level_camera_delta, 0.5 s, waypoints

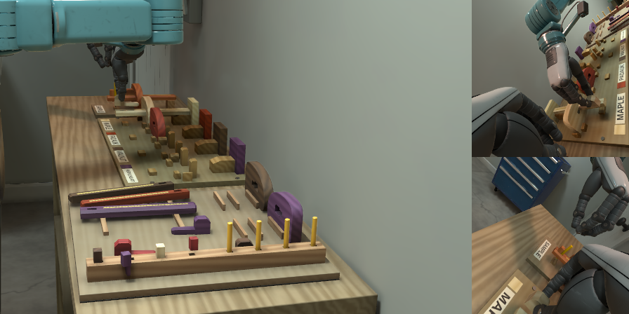R -267 339 1650, -1 100 0, -30 -1 95, 4, tips 15 33 124, 16 59 125, 6 45 64. L -326 280 1769, 23 96 -12, -85 26 46, 5, tips 15 -37 124, 21 -56 125, 4 -57 125. Base. Camera 424, 1 28 96, 100 -4 0

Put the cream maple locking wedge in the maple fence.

R500514503501502500496t502506499i501495498m500500500 L500500500500500500501t500500500i500500500m500500499 B500500500
